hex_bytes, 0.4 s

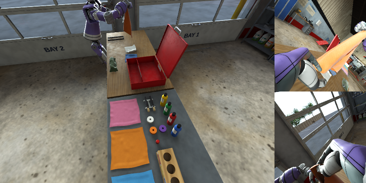R -148 428 1805, -51 47 72, 81 -1 58, 0, tips 13 42 123, 17 53 124, 7 45 62, -10 43 56. L -210 674 1971, -35 20 -92, -94 0 35, 12, tips 15 -28 124, 15 -66 125, 6 -43 74, -10 -40 66. Base. Camera 1734, -1 76 64, 100 2 0

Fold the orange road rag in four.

7FE7F87FA5CD8F79C7FFF800800800800800800800800800800800800800800800800800800DF9800800800800800800800800800800800800800800800
